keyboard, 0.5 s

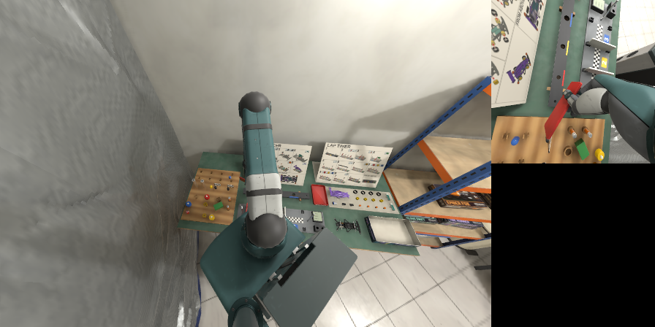R 7 892 507, -46 81 35, 62 58 -52, 0, tips 41 67 109, 20 47 120, 4 48 120. Base. Camera 1053, 0 81 59, 100 0 0

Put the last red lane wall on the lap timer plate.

> d127 f18 s69 k1 e22
